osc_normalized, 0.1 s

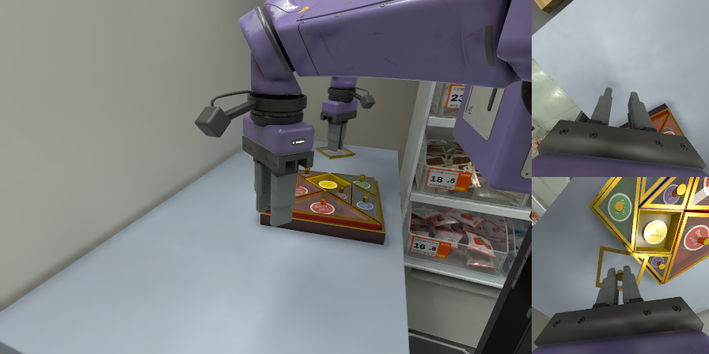R 404 -124 110, 0 -1 -100, 45 89 -1, 13. L 420 340 153, 0 0 -100, 76 -65 0, 30. Base. Camera 306 675 355, 32 -86 -40, -93 -36 1

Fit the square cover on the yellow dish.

[-0.004, 0.126, -0.040, -0.002, 0.000, 0.056, 0.99, 0.000, 0.000, 0.000, 0.000, 0.000, 0.000, 0.35, 0.000, 0.000, 0.000]
